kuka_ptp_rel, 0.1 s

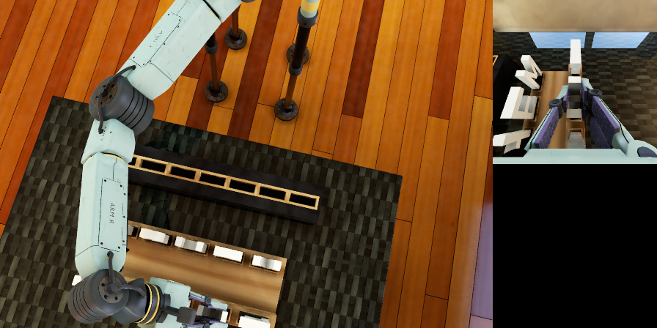R joints 30 76 -59 62 -77 90 -62, 871 126 856, -2 71 -71, 100 3 0, 17. Torso joints 580. Base. Camera 784 156 1745, -23 -6 -97, -27 96 1

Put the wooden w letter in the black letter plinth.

PTP_REL {A1 -0.25, A2 0.25, A3 1.11, A4 0.32, A5 -0.43, A6 0.79, A7 0.84}
GRIP(0.0)
SET_torso({t1 -0.9})
